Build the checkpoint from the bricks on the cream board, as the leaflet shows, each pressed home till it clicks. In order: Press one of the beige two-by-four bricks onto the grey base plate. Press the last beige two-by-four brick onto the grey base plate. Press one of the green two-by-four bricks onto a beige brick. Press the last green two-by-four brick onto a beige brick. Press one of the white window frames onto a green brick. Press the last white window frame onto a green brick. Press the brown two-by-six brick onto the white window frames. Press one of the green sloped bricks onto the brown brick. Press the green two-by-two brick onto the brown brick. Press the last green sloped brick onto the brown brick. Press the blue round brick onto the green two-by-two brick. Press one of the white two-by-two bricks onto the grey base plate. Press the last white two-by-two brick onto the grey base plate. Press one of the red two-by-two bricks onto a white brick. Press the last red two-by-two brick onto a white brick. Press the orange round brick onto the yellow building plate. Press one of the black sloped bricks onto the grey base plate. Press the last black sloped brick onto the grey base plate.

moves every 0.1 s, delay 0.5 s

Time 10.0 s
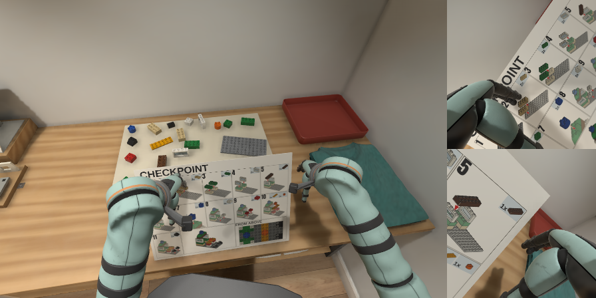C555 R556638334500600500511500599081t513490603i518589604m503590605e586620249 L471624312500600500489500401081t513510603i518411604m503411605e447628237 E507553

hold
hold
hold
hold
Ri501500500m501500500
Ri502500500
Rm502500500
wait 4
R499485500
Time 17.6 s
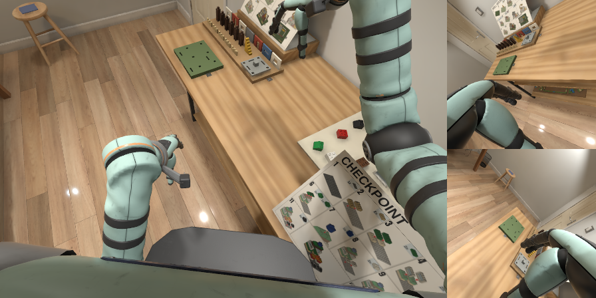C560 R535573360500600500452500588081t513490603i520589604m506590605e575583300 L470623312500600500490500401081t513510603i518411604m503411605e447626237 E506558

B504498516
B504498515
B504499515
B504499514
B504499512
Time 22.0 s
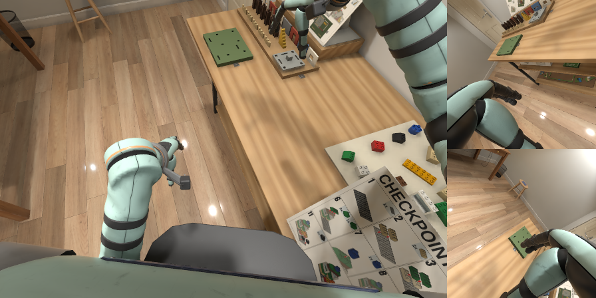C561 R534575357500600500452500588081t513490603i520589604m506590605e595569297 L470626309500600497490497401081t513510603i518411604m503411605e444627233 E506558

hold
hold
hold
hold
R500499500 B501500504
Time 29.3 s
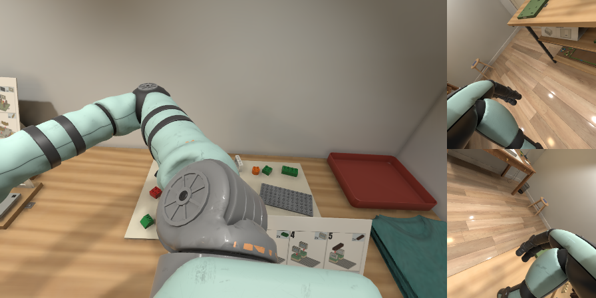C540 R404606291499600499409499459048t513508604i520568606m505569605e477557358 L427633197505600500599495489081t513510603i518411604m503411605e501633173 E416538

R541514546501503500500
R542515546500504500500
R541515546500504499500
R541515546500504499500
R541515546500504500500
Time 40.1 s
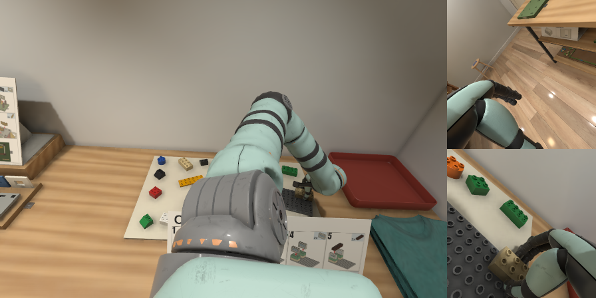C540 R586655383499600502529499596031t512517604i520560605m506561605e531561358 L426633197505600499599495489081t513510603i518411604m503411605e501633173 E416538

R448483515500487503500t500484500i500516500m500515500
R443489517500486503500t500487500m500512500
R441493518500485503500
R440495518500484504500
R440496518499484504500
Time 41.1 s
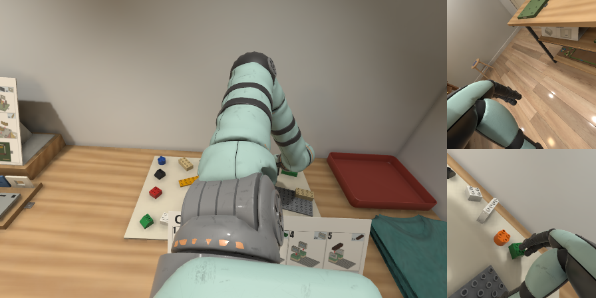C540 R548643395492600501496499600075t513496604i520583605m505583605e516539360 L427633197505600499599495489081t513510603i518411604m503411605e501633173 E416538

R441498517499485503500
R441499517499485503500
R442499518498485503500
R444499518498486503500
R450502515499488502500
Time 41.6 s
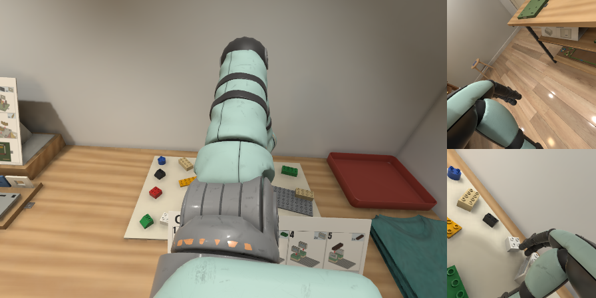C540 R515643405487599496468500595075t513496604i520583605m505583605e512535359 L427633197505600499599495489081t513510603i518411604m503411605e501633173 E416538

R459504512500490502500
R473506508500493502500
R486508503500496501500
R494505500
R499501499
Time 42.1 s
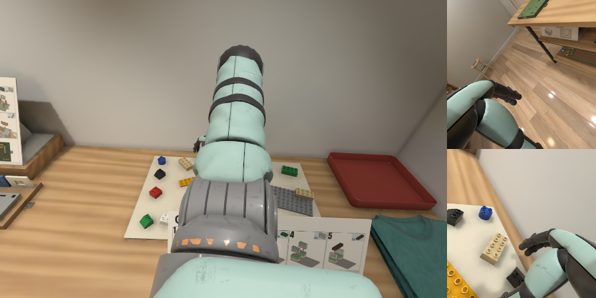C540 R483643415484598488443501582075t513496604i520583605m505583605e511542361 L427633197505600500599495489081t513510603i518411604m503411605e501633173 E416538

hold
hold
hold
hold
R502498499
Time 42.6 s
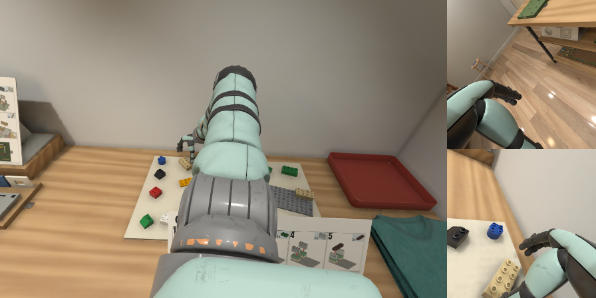C540 R472647418484598486436500576075t513496604i520583605m505583605e510550362 L427633197505600499599495489081t513510603i518411604m503411605e501633172 E416538

R502498498
hold
hold
hold
R499505499
R498512499
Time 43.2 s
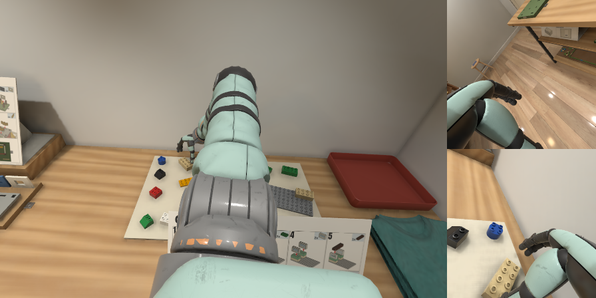C540 R473647418484598487436500577075t513496604i520583605m505583605e510550362 L427633197505600499599495489081t513510603i518411604m503411605e501633173 E416538

R498515499
R499514500t500505500i500496500m500497500
R500511499t500507500i500493500m500495500
R500507498t500507500m500495500
Rt500507500i500493500m500495500
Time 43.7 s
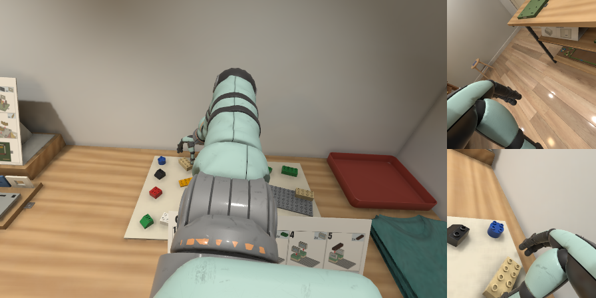C540 R472650418484598487436500577075t513496604i520583605m505583605e510552362 L427633197505600500599495489081t513510603i518411604m503411605e501633173 E416538

Rt500507500i500493500m500495500
Rt500502500i500498500m500495500
R501497499t500505500i499497500m500499500
R503488498t500511501i499494501m500497500
R508478495500499500500t501517500i499491501m500495500
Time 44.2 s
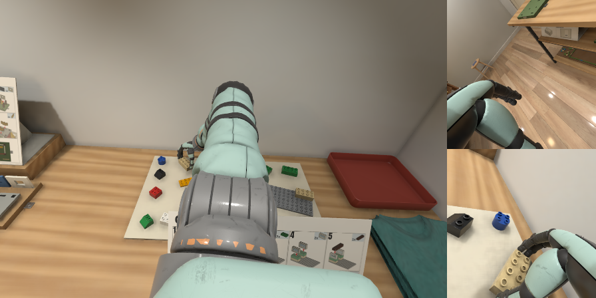C540 R472656418484598487436500577062t513502604i520576605m505578605e510558363 L427633197505600499599495489081t513510603i518411604m503411605e501633173 E416538

R525476487500496500500t501519499i499490500m500493499
R542479479500493500500
R552485475500492500500t501517499m500492499
R556491473499491500500
R558495473499491500500
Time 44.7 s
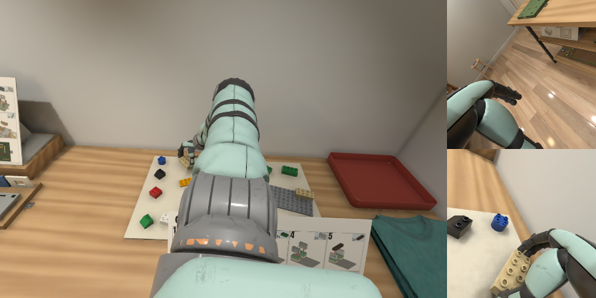C540 R474651418484598487435500576059t513504604i520575605m505576605e511553362 L427633197505600499599495489081t513510603i518411604m503411605e501633172 E416538

R558496473499491500500
R558497473499491500500
R558498472499491500500
R558499472499490500500
R558499472499490500500e516518500
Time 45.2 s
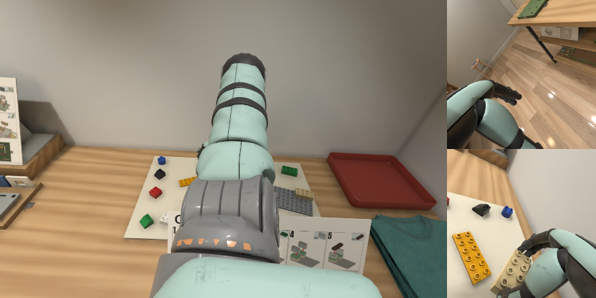C540 R500645405486598485425500566059t513504604i520575605m505576605e514542361 L427633197505600499599495489081t513510603i518411604m503411605e501633173 E416538

R557500472500491500500
R556501472500491500500
R557501472499491500500
R557501473500491500500
R557501473500492499500
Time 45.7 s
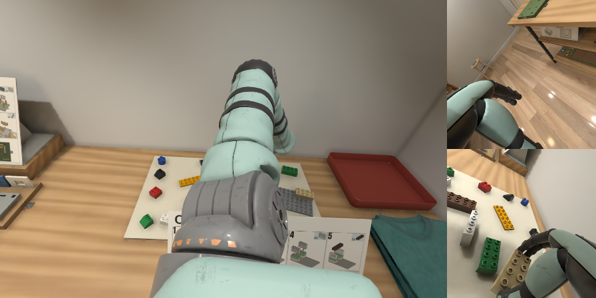C540 R532644391489598482414500552059t513504604i520575605m505576605e521547360 L426633197505600500599495489081t513510603i518411604m503411605e501633173 E416538

R554503473500492499500
R547506477500492500500
R538508481500494500500
R524510487500496499500
R510512494
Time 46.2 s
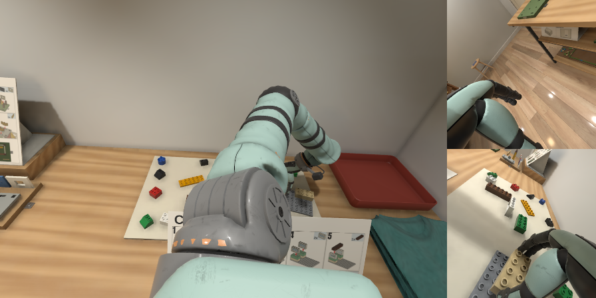C540 R563646376492598480407500537059t513504604i520575605m505576605e537560356 L426633197505600500599495489081t513510603i518411604m503411605e501633173 E416538

R502507498
hold
hold
hold
hold
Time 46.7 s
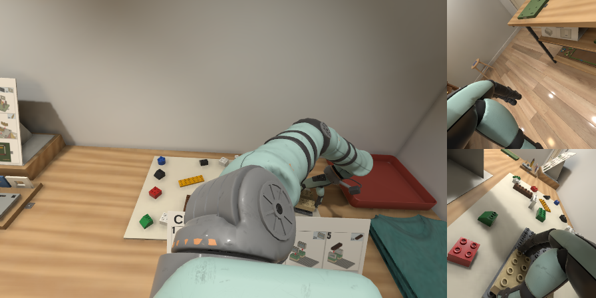C540 R581651368494598479404500527059t513504604i520575605m505576605e552572347 L426633197505600500599495489081t513510603i518411604m503411605e500633173 E416538

hold
hold
R498498500
hold
R498498499
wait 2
R499500499
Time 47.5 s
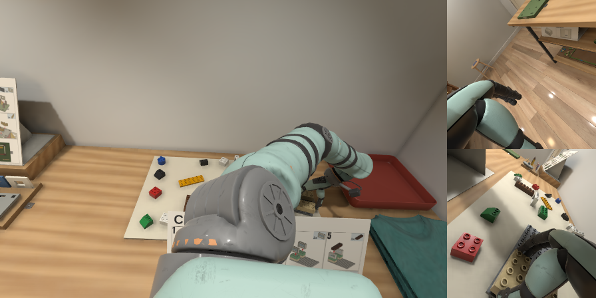C540 R581652368494598479404500527059t513504604i520575605m505576605e552572346 L426633197505600499599495489081t513510603i518411604m503411605e500633173 E416538

R500502499499500500500
R500503499
R499502499
hold
R499500499
hold
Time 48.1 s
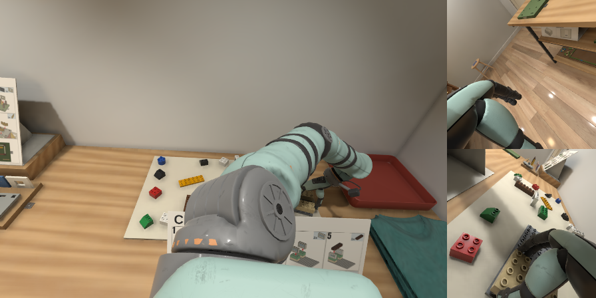C540 R581653368494598479404500527059t513504604i520575605m505576605e553573346 L426633197505600499599495489081t513510603i518411604m503411605e501633173 E416538

hold
R499504499t501521498i500488500m499491500
R499508499t502533494i499482499m499485498
R499511499t502539491i499479498m499482497
R499513499t502539491i498478498m499481497
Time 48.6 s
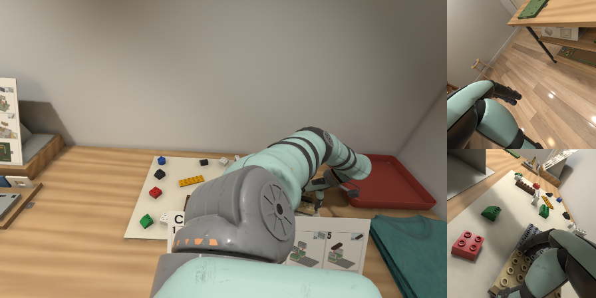C539 R581654368494597478404500527059t513504604i520575605m506576605e553574345 L426633197505600500599495489081t513510603i518411604m503411605e501633173 E416538

R499511499
Rt502540490
R499510499
hold
R499509499t501531495i498484500m500486499
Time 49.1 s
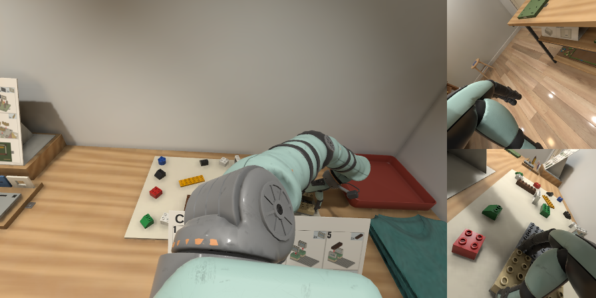C539 R582655369494598479404500527058t514505604i521575605m505575605e555577344 L427634197505600500599495489081t513510603i518411604m503411605e501633174 E416538

R499504499t500511500i499495500m500495500
R499499499t500499500i500501500m500501500
R499499499500500500500t500499500i500501500
R499499499t500499500i500502500m500502500
Rt500499500i500502500m500502500
Rt500494500i500505500m500505500
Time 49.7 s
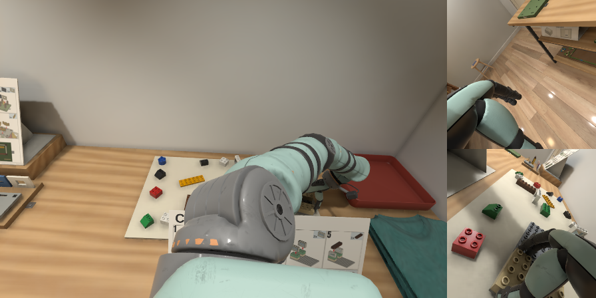C539 R582655369494598479404500527058t513505604i521575605m506575605e554576345 L427634197505600500599495489081t513510603i518411604m503411605e501633174 E416538

R499496499t500492499i500506500m500508500
R499495499t499495500i499503500m500505500
R498488500t499499500m500501500
R495480501500502500500m500498500e489486512
R482476504500510500500e477474521
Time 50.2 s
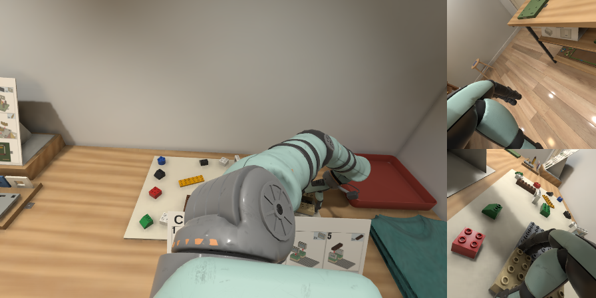C540 R581655368494598479404500527066t514501604i521579605m506579605e553575344 L426633197505600500599495489081t513510603i518411604m503411605e500633173 E416538

R468477507500518500500t500504500i500496500m500496500
R459482510500523500500t500510500i500490500m500491500
R454488512500527500500t500513500i500486500m500487500
R453493512500528500500t500506501i500498501m500495501
R453495512500527501500t500511500i500495500m500495500
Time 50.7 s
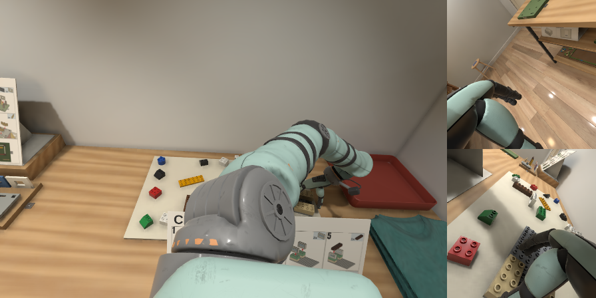C540 R578648369493598480406500534073t513496604i520582605m506582605e547567350 L426633197505600499599495489081t513510603i518411604m503411605e500633173 E416538

R453496513500527501500t500502500m500498500
R453497513500528500500t500503500i500497500m500495500
R454498512500527500500t500505500i500497500
R453498512500527500500t501518497i499492499m499491498
R453499512500527500500t500503500i500498500m500498500
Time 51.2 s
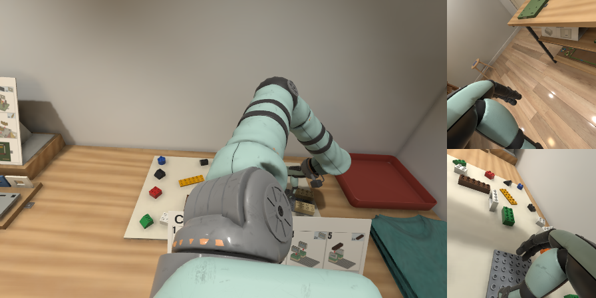C540 R554643376484598486433500575052t513508605i520572606m506572605e528550359 L427633197505600499599495489081t513510603i518411604m503411605e501633173 E416538

R455500512500527500500t500495500i500501500m500501500
R461501510500524500500m500504501
R468504508500519500500
R480507505500512500500
R490509502500506500500
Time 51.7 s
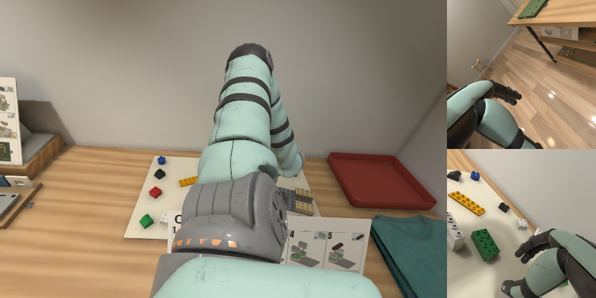C540 R528643384480598496481500598030t513521604i520564605m505564604e514535359 L427633197505600499599495489081t513510603i518411604m503411605e501633173 E416538

R496506501
R500501500501501499500
hold
R500498499500500500500
R500498499
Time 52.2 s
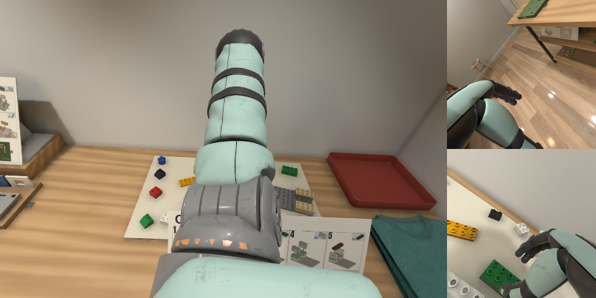C540 R513646388479598502511501599043t513512604i520567605m505567605e511533358 L427633197505600499599495489081t513510603i518411604m503411605e501633173 E416538

hold
hold
hold
hold
R501498499
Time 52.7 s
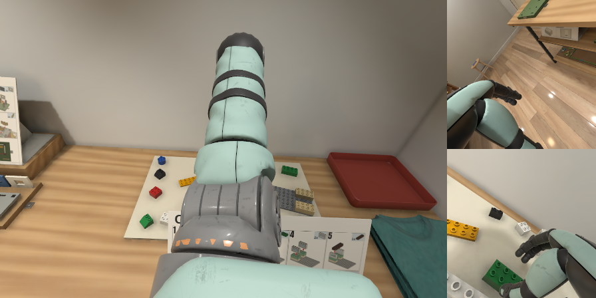C540 R513647388480598502512500599043t513512604i520567605m505567605e511533358 L427633197505600499599495489081t513510603i518411604m503411605e501633173 E416538

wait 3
R500506500
R500512500
R500514500
R500514500t500504500i500497500m500498500
R500511499t500506500i500495500m500495500
R500507499
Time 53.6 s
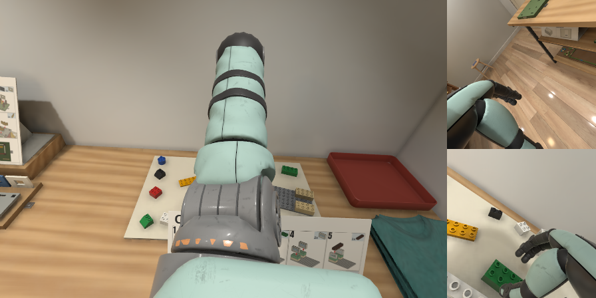C540 R513647388480598502512500599043t513512604i520567605m505567605e511534359 L427633197505600499599495489081t513510603i518411604m503411605e501633173 E416538

R500503499t500505500i500495500m500495500
Rt500504500i500495500m500495500
Rt500504500i500495500m500495500
R501496499t500499500i500501500m500495500
R503486498t500505499i500498499m500499499
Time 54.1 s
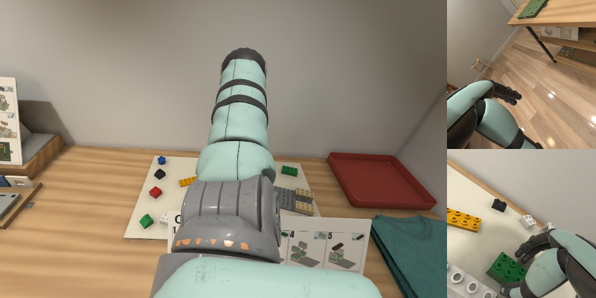C540 R513655388480598502512500599036t513515604i520564605m505564605e514541360 L427633197505600499599495489081t513510603i518411604m503411605e501633173 E416538

R508475496t501511498i499496499m500497499
R527473491500502500500t501517496i499493499m500495498
R547477485500503500500t501515496
R558484482500504500500t501515496i499491498m500492497
R562491481500504501500
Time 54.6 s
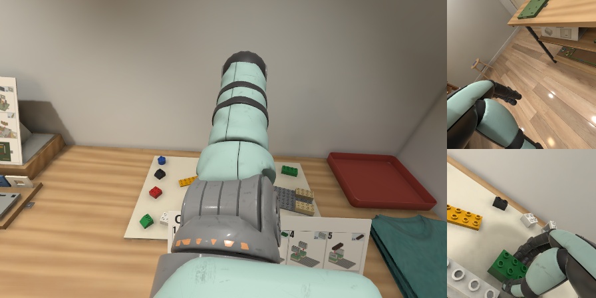C540 R514655388480598502512500599030t513517605i520560605m505559606e513539360 L427633197505600499599495489081t513510603i518411604m503411605e501633173 E416538

R564495480500504500500t501514497
R564496480500504500500m499493498
R563497479500504500500
R561498479500505499500
R555500482501504499500
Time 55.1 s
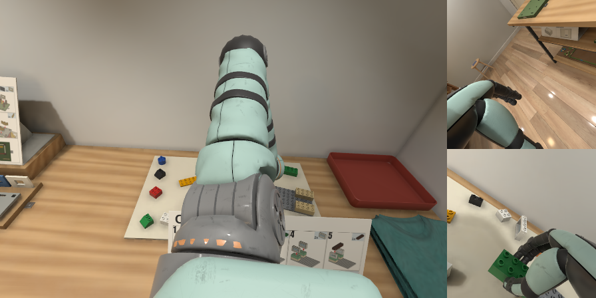C539 R535644382480598503517500599027t513520604i520560605m506560605e515537359 L427633197505600500599495489081t513510603i518411604m503411605e501633173 E416538

R547503485501503500500
R531508490
R515510495500502499500
R504506497
hold
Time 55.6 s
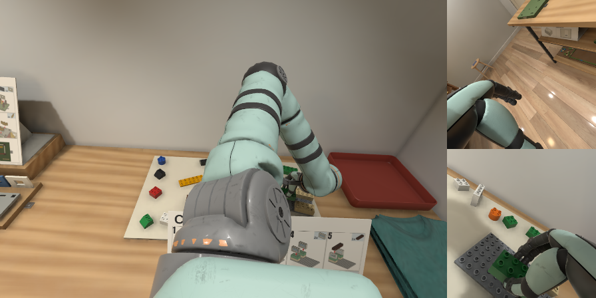C540 R570643371480598505524501597027t513520604i520559605m505559605e529550359 L427633197505600500599495489081t513510603i518411604m503411605e501633173 E416538

hold
hold
hold
R500499499
R499500500501499501500
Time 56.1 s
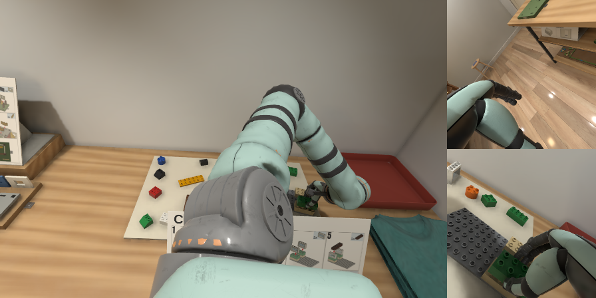C540 R582647367480598505527500596027t513520604i520559605m505559605e536556357 L426633197505600499599495489081t513510603i518411604m503411605e500633173 E416538

R499501500501498502500
R499502500501498502500
R499503499
hold
Rt500515496
hold
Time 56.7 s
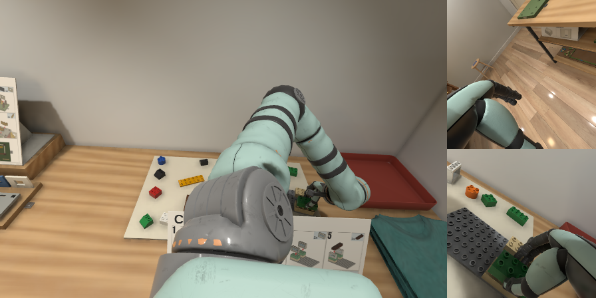C540 R581648368479597506526500596027t513520604i520559605m505559605e537557357 L426633197505600499599495489081t513510603i518411604m503411605e501633173 E416538

hold
R500504499t501523492i499488497m500489496
R500508499t503533486i498482495m500484494
R500510500t502534485i498482494e500510500
R499513500m499484494
R499512500t503533485
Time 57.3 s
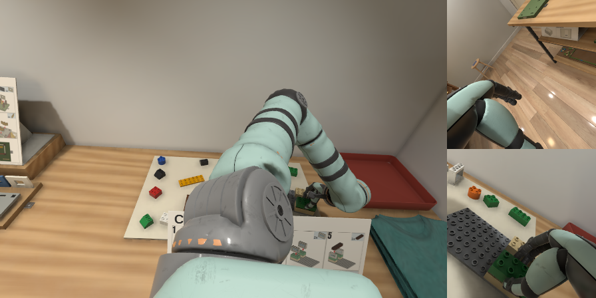C540 R581649368477597506525500597027t513520604i520559605m505559605e538558356 L427633197505600499599495489081t513510603i518411604m503411605e501633173 E416538

hold
hold
R500505500t501518495i499491498m500491498
R500500499500500500500t500500501i500500501m500499500
R500499499t500499500i500501500m500501500
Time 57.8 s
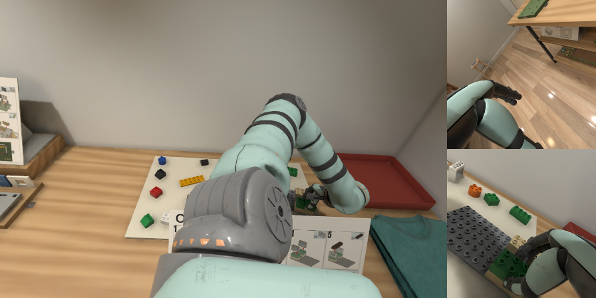C539 R582651369477597507525499597025t514521604i520559605m505559604e538561357 L427634198505600500599495489081t513510603i518411604m503411605e501633174 E416538

Rt500499500i500501500m500501500
R499498499t500499499i500502499m500502499
R499495499t500499500i500503500m500503500
R499488499t499494500i500506500m500506500
R499480504500500499500t499495500i500504500
R499476520499500497500t499495500i500504500m500504500
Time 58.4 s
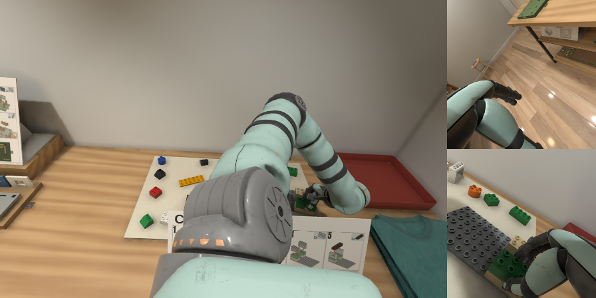C540 R582650368477597507525499597029t514518604i520560605m505560605e538560356 L426633197505600499599495489081t513510603i518411604m503411605e501633173 E416538

R498477537498501495500
R497485550498501493500
R496494558498501492500
R496500560498501491500m500500501
R497503559498501491500
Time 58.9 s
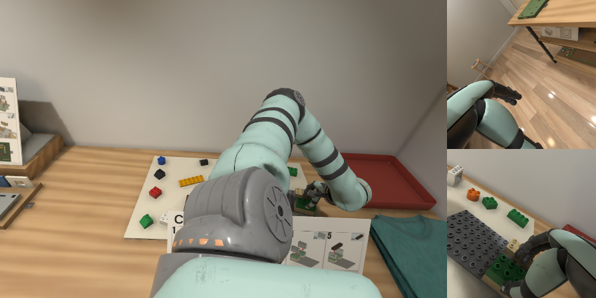C539 R581645370479597507525499597040t513513604i520566605m505566605e534554358 L426633197505600500599495489081t513510603i518411604m503411605e500633173 E416538

R497506552498501492500
R498508542499501494500
R499510526500501496500
R498511512
R499507503500500498500
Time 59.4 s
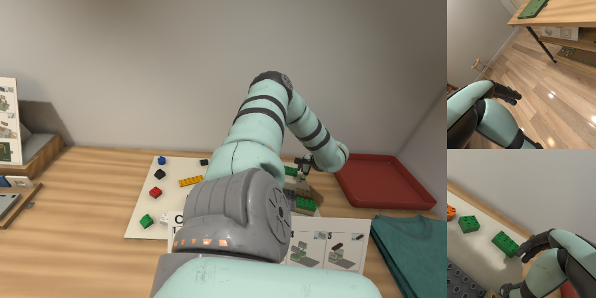C540 R581641399492600502526500596043t513512604i520567605m505567605e528551359 L426633197505600499599495489081t513510603i518411604m503411605e501633173 E416538

hold
R499499499501500500500
hold
hold
hold
